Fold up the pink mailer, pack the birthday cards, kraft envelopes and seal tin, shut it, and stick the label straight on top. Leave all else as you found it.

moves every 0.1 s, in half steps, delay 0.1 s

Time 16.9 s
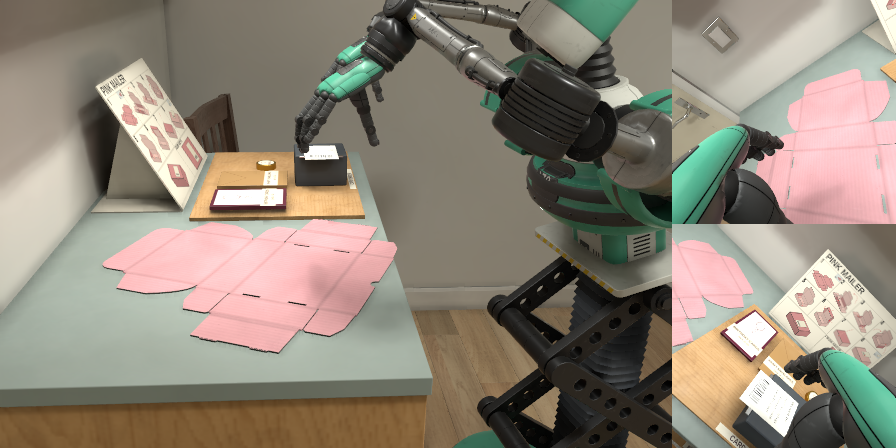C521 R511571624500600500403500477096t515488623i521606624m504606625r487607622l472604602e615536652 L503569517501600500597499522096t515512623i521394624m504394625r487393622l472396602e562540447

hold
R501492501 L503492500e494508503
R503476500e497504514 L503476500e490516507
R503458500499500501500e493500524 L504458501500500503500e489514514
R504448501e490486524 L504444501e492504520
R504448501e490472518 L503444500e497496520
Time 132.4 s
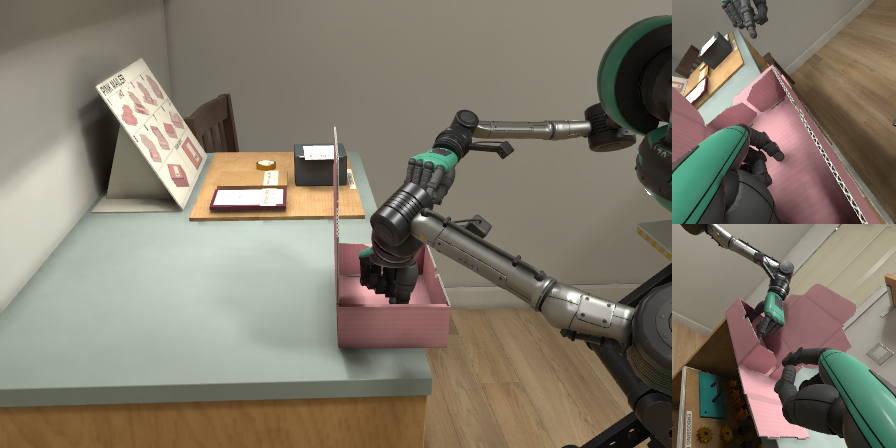C521 R543607545468585459463449423000t532578595i529610622m505540564r490538559l478537554e646581603 L525621473499600501502501400051t515499624i515410625m506456573r491459564l479461558e587588399

Rt489433528i491496502m501502507r500501505
Rt487435514i492496501m501501506l501501504
Rt487451500i494498501m500502505
Rt492473496m500502504r500501501
Rt496487497r500501501
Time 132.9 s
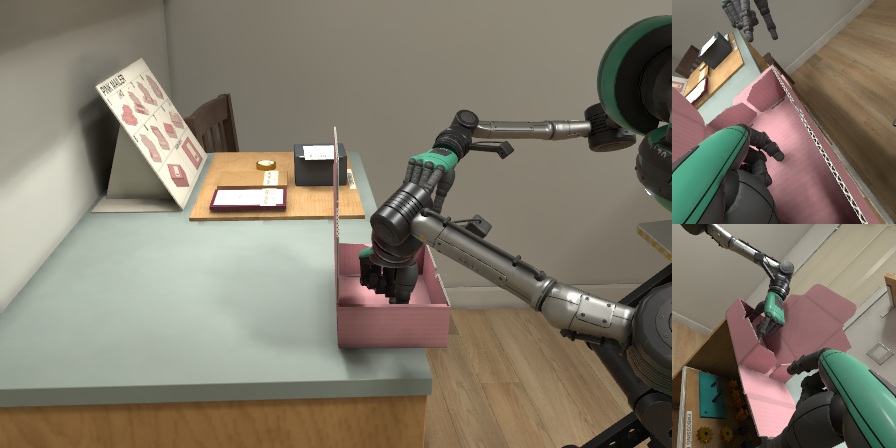C521 R543607545468585459463449423063t517496625i516606623m506543573r490539564l479538558e646581603 L525621473499600501502501400051t515499624i515410625m506456573r491459564l479461558e587588399

Rr500501501l500501501
R501514501494508506500t500507501i500496501r500501502
R511536503484522516500t500512501i500491501
R524556504476534527500t500511501i500488501
R528562506475538531500t500511500i500491500
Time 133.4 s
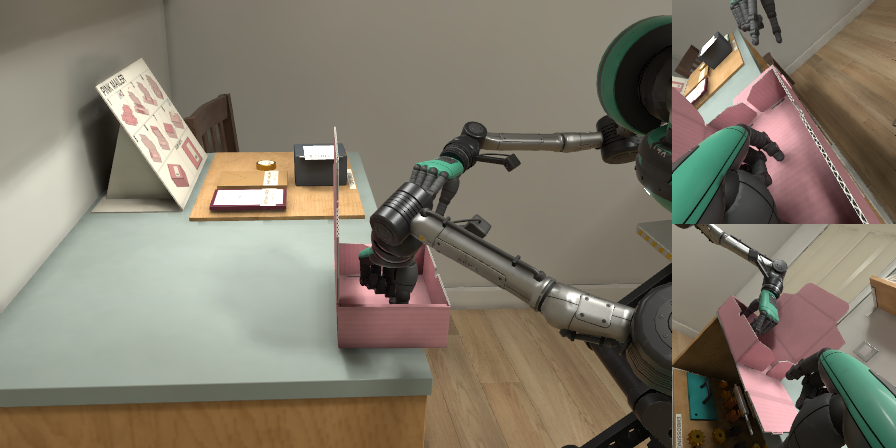C521 R545612545458580457460441430057t515498625i515596626m506544575r490540566l479539559e651586598 L525621473499600501502501400051t516499624i515410625m506456573r491459564l479461558e587588399

R525566503475538531500t500511500i500490500
R517572503475536528500t500503500i500498500
R504580499479528524500t500514499i501485499m500500498r500500498l500500499e520554376
R484584496487514516500t500503500i500499500m500499500r499500500l500500501
R465570490494502508500t500499500i500500499r500500501l500500501
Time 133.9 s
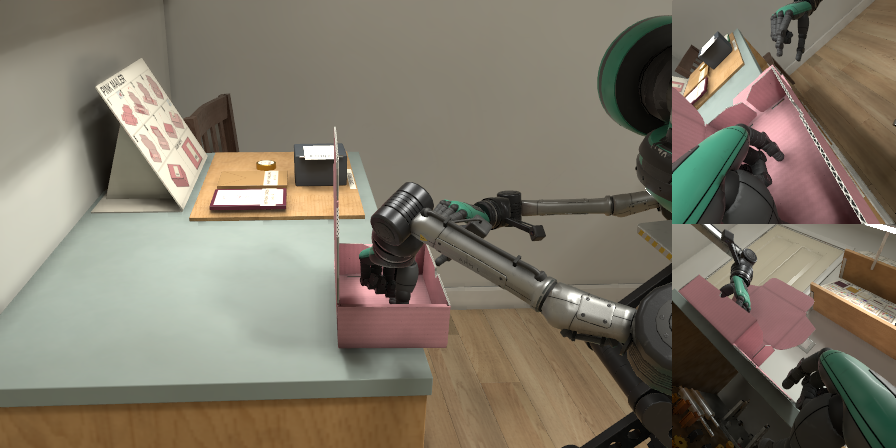C521 R548628547428556459461418457034t515513624i515580626m506544574r490540565l479539559e670604564 L525621473499600501502501400051t515499624i515410625m506456573r491459564l479461558e587588399

R448538482t500496500i500503500m500500501
R448496482500496500500t500499500
R466458491503490497500
R482434499504484496500e486482562
R487424496503476492500i499501500
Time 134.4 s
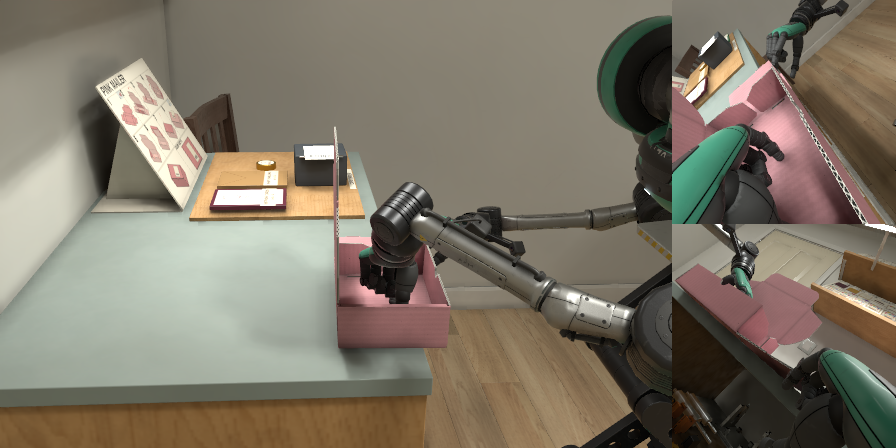C521 R539630543429554455465417456037t515511625i516582626m506543575r490540566l478539560e660610562 L525621473499600501502501400051t515499624i515410625m506456573r491459564l479461558e587588399

R482426487501466487500
R475430480501458484500
R467438476504454482500
R465448473507450482500
R459454470513448482500i500502499e374458561
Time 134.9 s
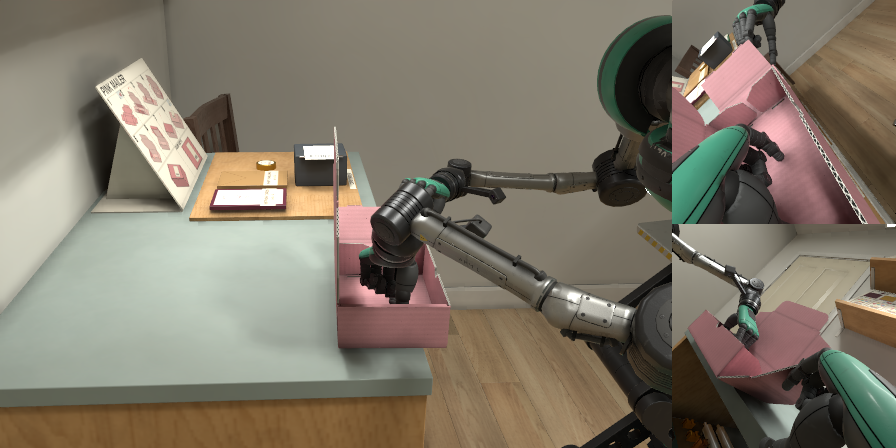C521 R536614539450562439471422445037t515511625i515582626m506544575r490540566l478539560e646603583 L525621473499600501502501400051t515499624i515410625m506456573r491459564l479461558e587588399

R456460467517450483500e367454542
R455464463521452484500
R455466460527454487500i500502500
R459470453533460490500i500502500
R468474442538470493500
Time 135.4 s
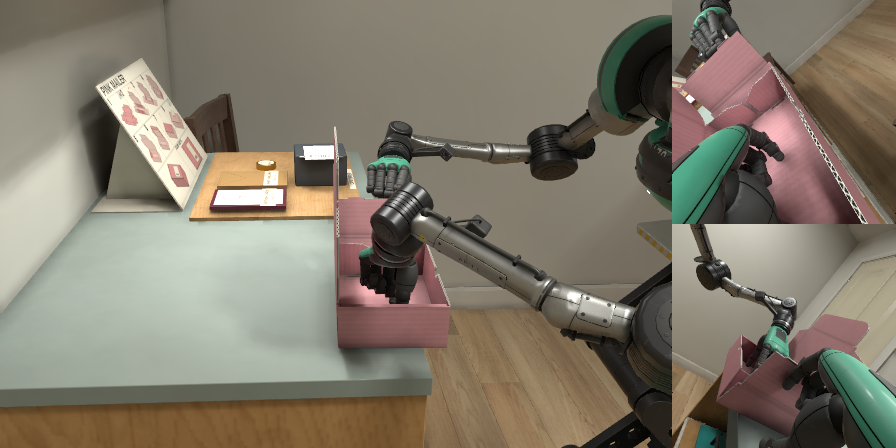C521 R527603529492579439493438422037t515511625i515582625m506544575r490540566l478539560e613592591 L525621473499600501502501400051t515499624i515410625m506456573r491459564l479461558e588588399

R479484434538482496500
R489492432533492499500
R494502443525496500500i500500501
R496508456518498501500
R497514469516500501500t500501500
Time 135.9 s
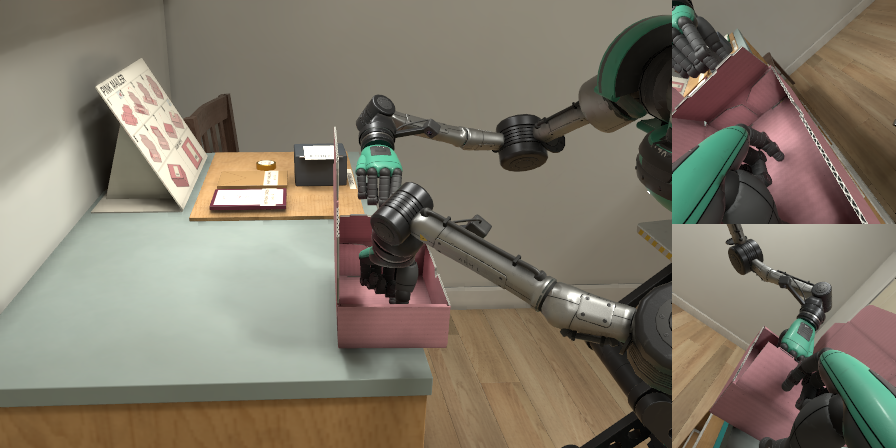C521 R524601515501593463502463407036t515511625i515580625m506544575r490540566l478539560e595586585 L525621473499600501502501400051t515499624i515410625m506456573r491459564l479461558e587588399

R497520477511502500500
hold
R496498504494500500500i500505500
R496490507t500501500
R496502496501500499500
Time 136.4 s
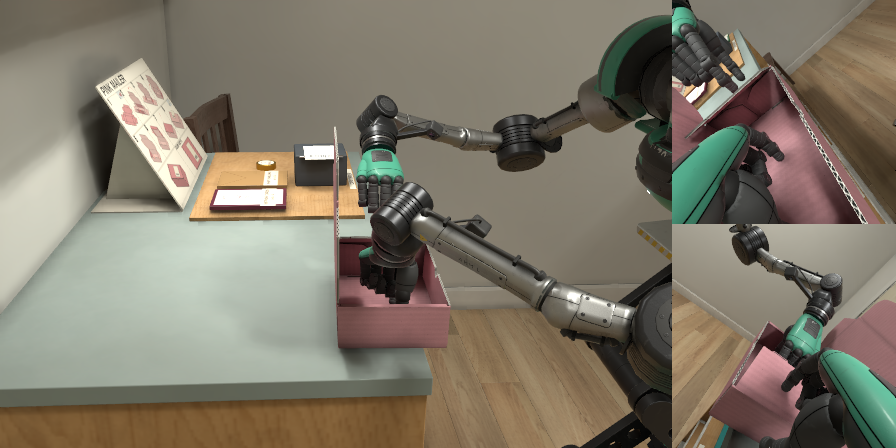C521 R524602513500594467502467406035t515512625i515580626m506544575r490540566l478539560e593586584 L525621473499600501502501400051t515499624i515410625m506456573r491459564l479461558e587588399

R496514482511500500500t500502500i500499500
R494518477517500500500t500506500i500494500m500500498r500500499l501500499
R496516482520500500500t500511499i500490499m500500497r500500497l501500497
R496516487521500499500t500501500i500502500m500500501r499500500l501500500
R496516493517500500500t500497500i499504500m500500502r500500501l500500501
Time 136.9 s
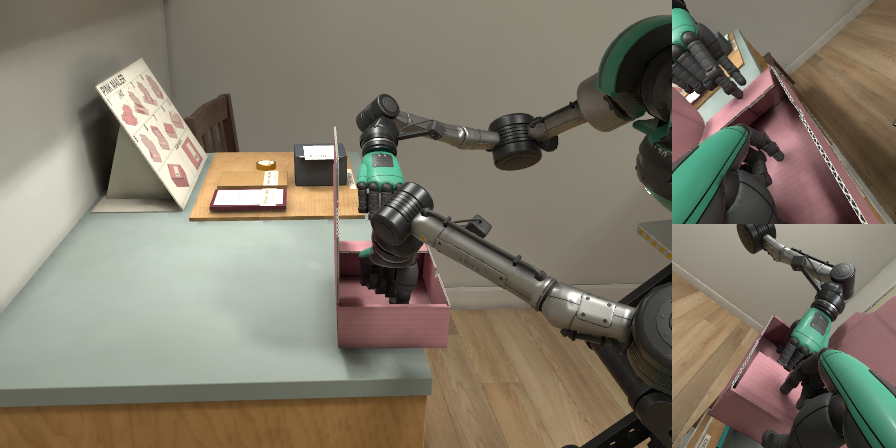C521 R524604509500597476502476403027t515518624i516575625m506544573r490540565l479539559e591585582 L525621473499600501502501400051t515499624i515410625m506456573r491459564l479461558e587588399

R496510496510500501500i500506500
Ri499504500
R496504499501500499500t500499500i500503500
hold
hold
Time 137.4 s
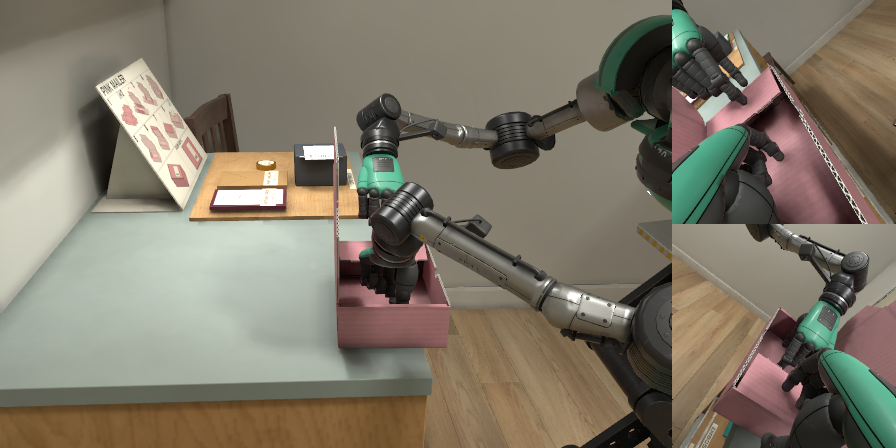C521 R524606509500599484502484401032t515515624i515580625m506544575r490540566l479539560e589584581 L525621473499600501502501400051t515499624i515410625m506456573r491459564l479461558e587588399

R496506499t500501500
R497512494506500500500t500502500i500498500
R499518490514500500500t500508499i500492500m500500498r500500499l500500499
R499522487523500500500t501516497i502484498m500500497r500500497l500500497
R497524489528500500500t501517497i502483498m500500497
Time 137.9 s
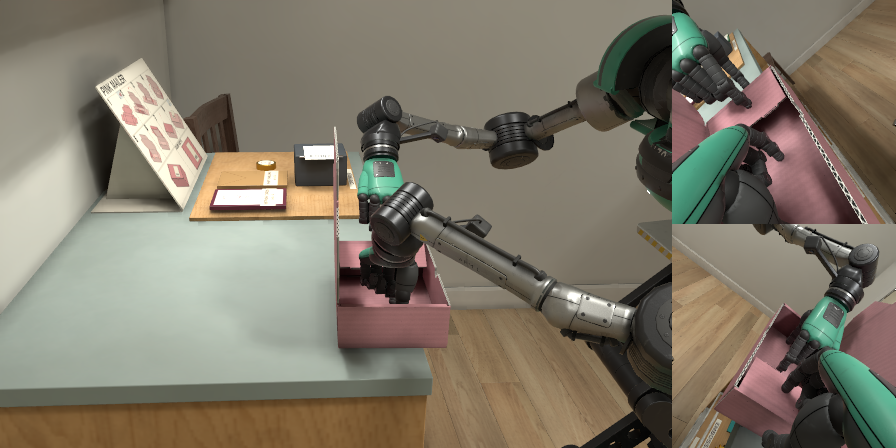C521 R525608508500600490502490401025t515520624i515576625m506544573r490540565l479539559e588584581 L525621473499600501502501400051t515499624i515410625m506456573r491459564l479461558e588588399

R497526492534500500500t501513497i502484497m500500497r500500497l501500497
R496526493537500500500t499491502i499503501m500500502r500500502l500500502
R496526493538500499500t499489502i499507501m500500502r500500502l500500502
R497524494535500499500t499490502i499508502m500500502
R496520499528500500500t500498501m500500502r499500502l500500501
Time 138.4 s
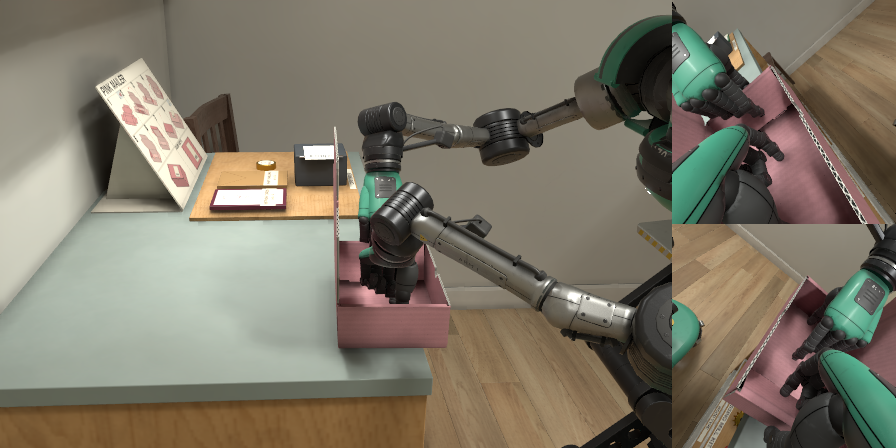C521 R525613506500598520501520402023t515520624i515574625m506544573r491540565l479539558e582581575 L525621473499600501502501400051t515499624i515410625m506456573r491459564l479461558e588588399

R496516501521500501500t500505500i500501500
R496512501513500501500t501510499i501492499m499500500r500500501
R497508503507500499500t501509498i501491498m500500498r500501498l501500499
R496508504504500499500t501507499i501491499m500500497l501500498
R496506504504500499500t500504499r500500497
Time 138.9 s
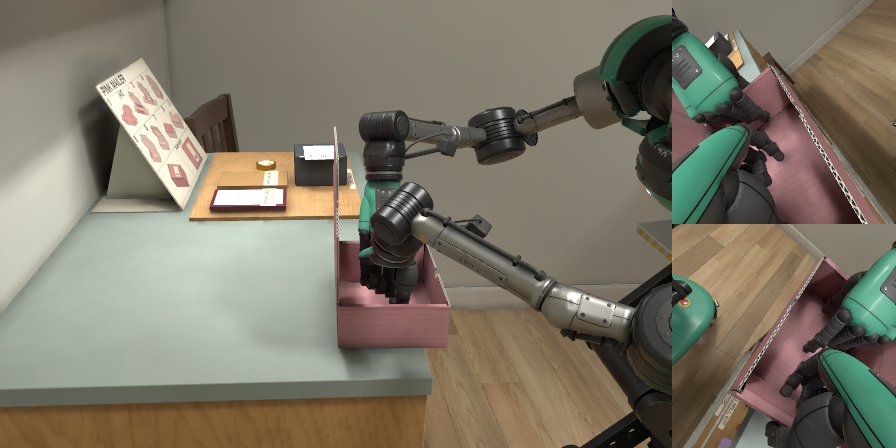C521 R525615507499594533501533406015t516528624i515572625m506543573r490540565l479539559e579579571 L525621473499600501502501400051t515499624i515410625m506456573r491459564l479461558e587588399

R496504504506500500500
R497504506506500500500i501494499r500500499
R496504507
hold
R496504507499500499500e500494508
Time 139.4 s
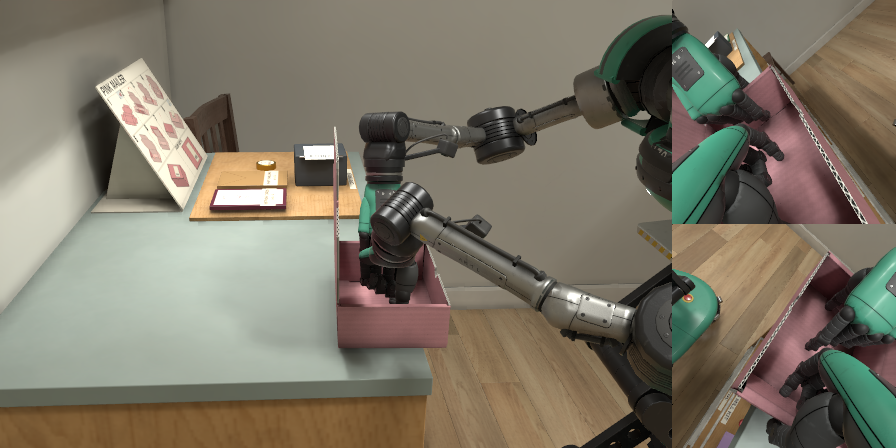C521 R525616507499593536501536407013t516529623i515571625m506543571r490540563l479539557e578579571 L525621473499600501502501400051t515499624i515410625m506456573r491459564l479461558e587588399

hold
R496504507497500500500
hold
R497502506499500499500
R497502506499500499500i500493499
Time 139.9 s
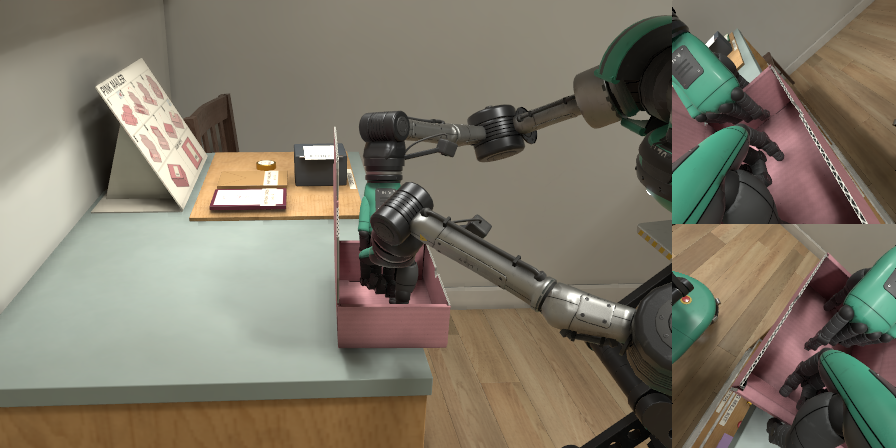C521 R525616508499594534501534406012t516530623i516571625m506543571r490540563l479539557e578578572 L525621473499600501502501400051t515499624i515410625m506456573r491459564l479461558e587588399

hold
R496502504499500499500
hold
hold
R496500504494500500500
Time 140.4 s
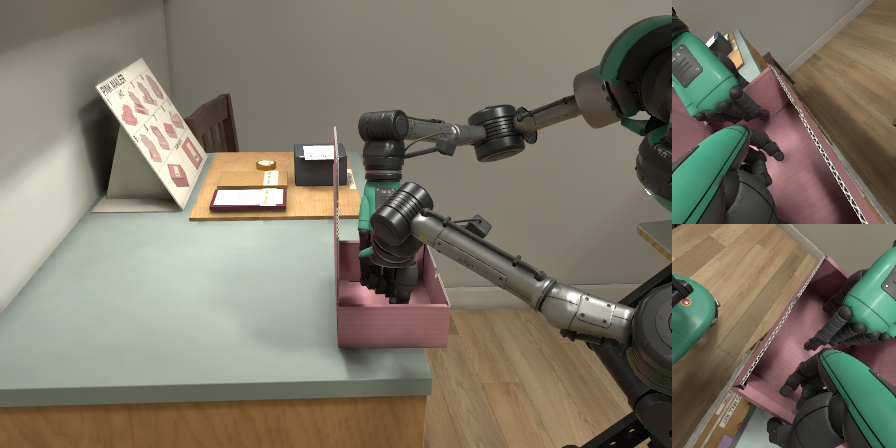C521 R525615508499594533501533406012t516530623i515572625m506543571r490540563l479539557e579578573 L525621473499600501502501400051t515499624i515410625m506456573r491459564l479461558e587588399

R496498507489500500500
R496496507484500499500
R496496507484502499500
R496498504487500499500t500502500i501492499
R496498504489500500500
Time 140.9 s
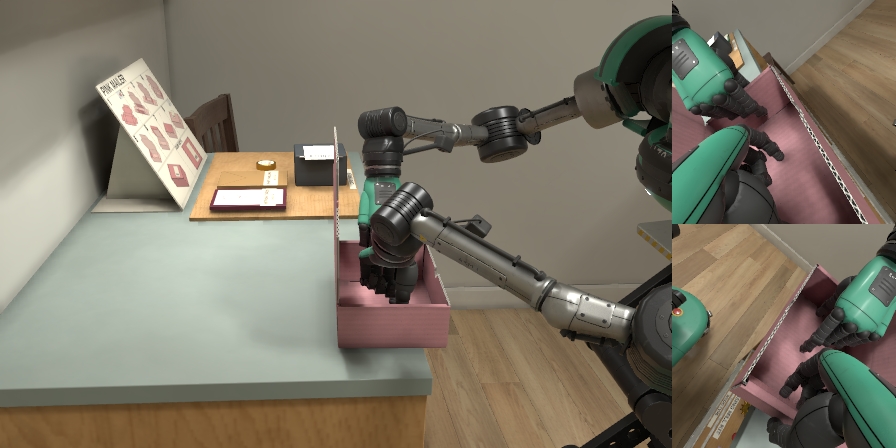C521 R525615508500597524501524403011t516530623i515571625m506543571r490540563l479539557e581579575 L525621473499600501502501400051t515499624i515410625m506456573r491459564l479461558e587588399

R496498504489500500500t500502500
R497498506490500499500t500502500i501493499
R496498504492500500500
R496500504494500500500t500502500
R496500504494500500500i500493499
